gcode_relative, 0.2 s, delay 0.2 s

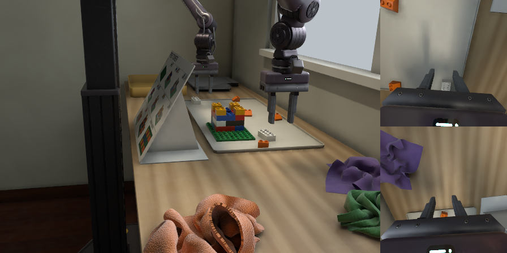R 355 -347 137, 0 0 -100, -100 3 0, 40. L 291 314 78, 0 0 -100, -100 0 0, 45. Base. Camera -33 -1217 394, 16 94 -29, 99 -17 1

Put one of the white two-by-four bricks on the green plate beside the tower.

T1 G91 G1 X0.0 Y0.4 Z0.2
T2 G91 G1 X-5.6 Y29.9 Z-6.4 A0.0 B0.1 C0.5 S45.5
